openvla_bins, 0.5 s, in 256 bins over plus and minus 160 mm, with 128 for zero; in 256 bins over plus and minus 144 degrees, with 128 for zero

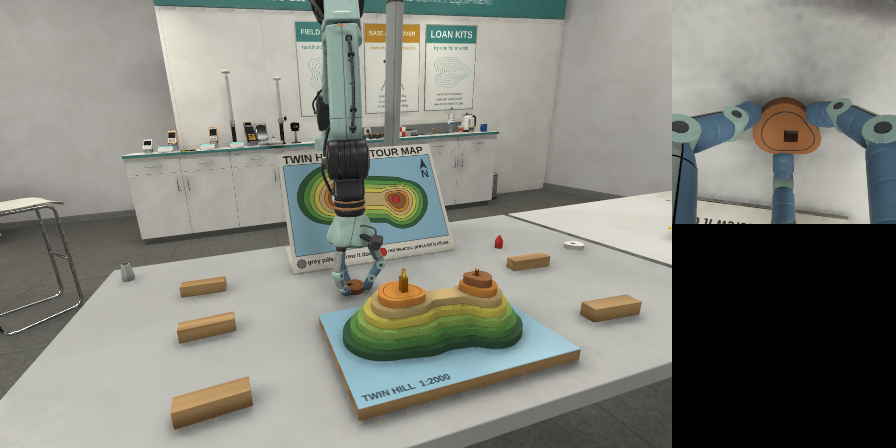R 35 122 684, 5 96 28, -100 4 6, 39, tips 0 -28 146, 24 13 146, -25 14 146. Base. Camera 1128, -5 -96 -28

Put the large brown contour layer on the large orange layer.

137 95 102 127 113 124 44 128 128 128 128 128 128 128 128 128 128 128 128
